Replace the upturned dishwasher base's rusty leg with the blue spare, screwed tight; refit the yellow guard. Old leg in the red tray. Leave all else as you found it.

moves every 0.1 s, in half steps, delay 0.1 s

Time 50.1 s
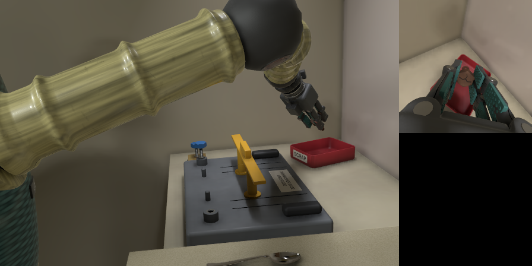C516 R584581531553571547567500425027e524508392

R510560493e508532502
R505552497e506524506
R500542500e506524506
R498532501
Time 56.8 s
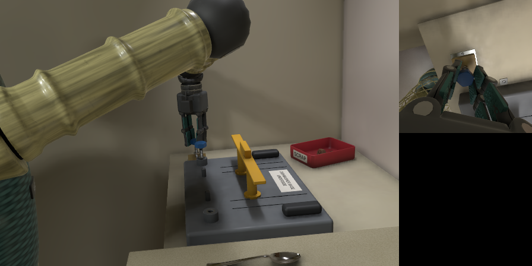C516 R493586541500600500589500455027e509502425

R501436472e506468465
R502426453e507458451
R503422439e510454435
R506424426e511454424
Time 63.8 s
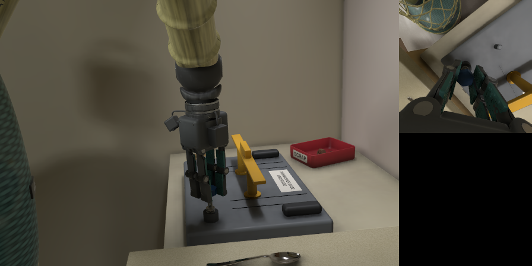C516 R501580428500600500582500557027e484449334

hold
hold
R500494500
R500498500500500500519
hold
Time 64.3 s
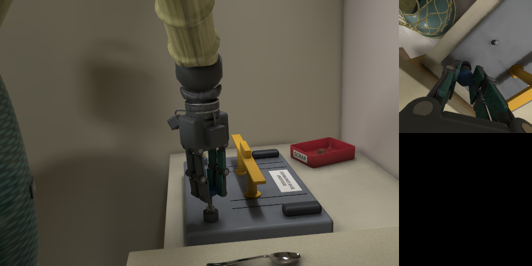C516 R501580428500600500583500556027e484449334

hold
hold
R498500501500494500500
R498500501500464500500e516520482
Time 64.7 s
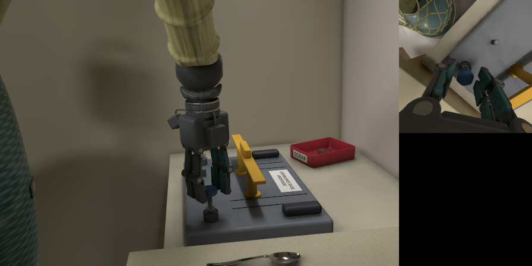C516 R502580428500600500583500556046e484449334

R500500500500432500500
R500502500500408500500e538550461
R500500500500396500500
R500500500500392500500e536556462
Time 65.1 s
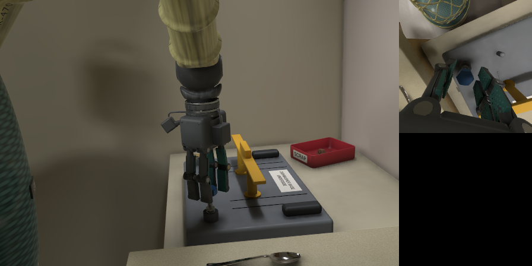C516 R501580428500600500542500591046e491458326

R499500503500388500500
R500502500500390500500e532552471
R500502500500394500500e529552473
R500500500500394500500
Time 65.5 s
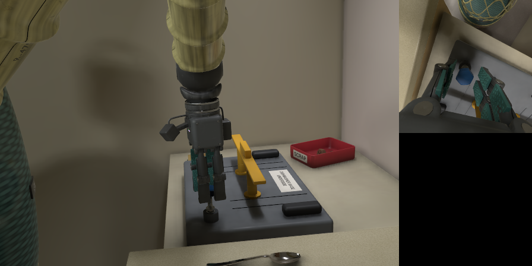C516 R501580428500600500452500588046e498470319

R500500500500394500500e522542481
R499500503500394500500
R500502500500394500500e521542484
R500500500500394500500
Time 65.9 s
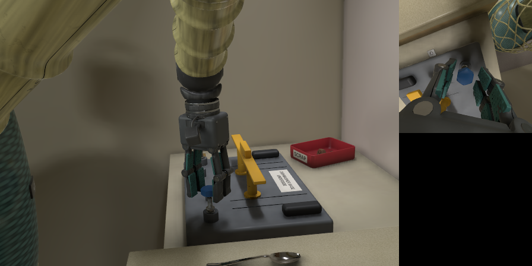C516 R502580428500600500404500527046e502478316

R498500501500394500500e516538487
R498500501500396500500
R501500502500396500500e515534490
R500500500500394500500
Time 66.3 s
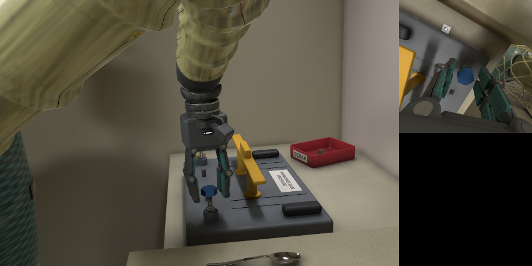C516 R502580428500600500409500459046e505486313

R500502500500394500500e513532491
R500500500500394500500
R501500502500394500500e512530493
R500500500500396500500
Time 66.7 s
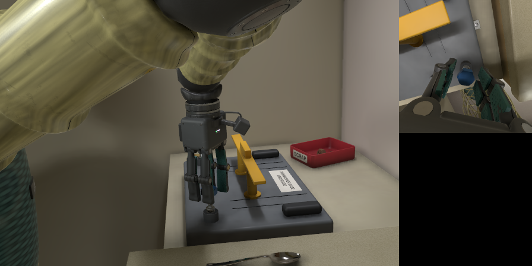C516 R502580428500600500475500403046e508492312

R498500501500394500500e511530492
R498500501500394500500
R500502500500394500500e509526495
R501500502500396500500
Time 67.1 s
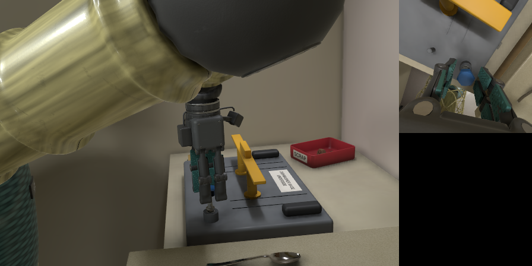C516 R502580428500600500552500415046e510498310

R500500500500406500500e507524496
R500500500500422500500
R500500500500454500500
R498500501500484500500
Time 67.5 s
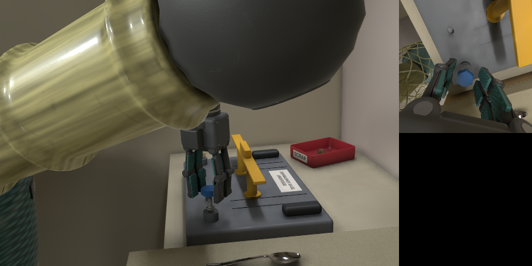C516 R502581427500600500589500455046e511502310

hold
R498500501500500500460
R501498502500500500460
R501498502500500500460
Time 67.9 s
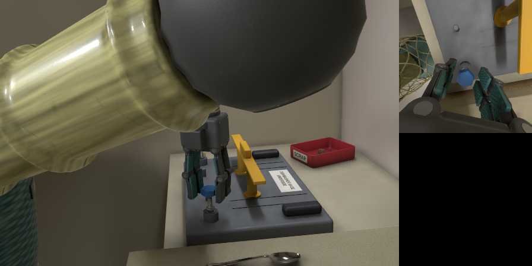C516 R502581428500600500590500456032e511501310

R500500500500502500472
R500500500500510500500
R500498500500538500500e498496501
R500498500500570500500
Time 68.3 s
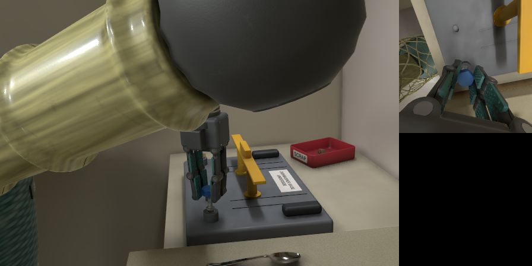C516 R502581428500600500587500451027e511501310

R500498500500592500500e494482501
R498498501500602500500
R498498501500604500500e491476505
R499498503500606500500
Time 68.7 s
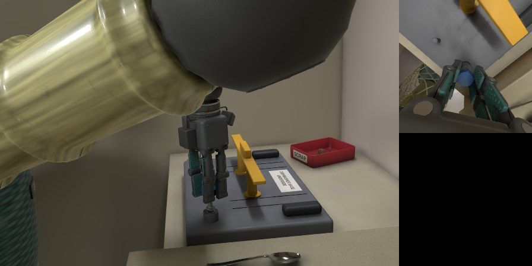C516 R502581427500600500535500406027e509496311

R499498503500606500500e491474505
R499498503500606500500
R499498503500606500500e491474505
R497498504500606500500
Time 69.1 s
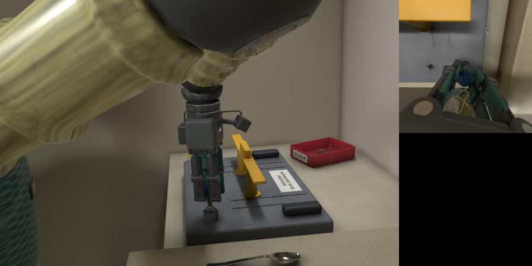C516 R502581427500600500457500409027e507490312

R497498504500606500500e489472508
R497498504500606500500
R497498504500606500500e488468511
R498498505500606500500
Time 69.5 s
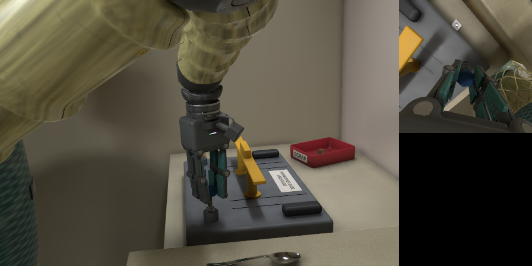C516 R502581427500600500403500476027e505484314

R498498505500608500500e487466514
R498496505500606500500
R500496504500606500500e484464516
R500496504500606500500
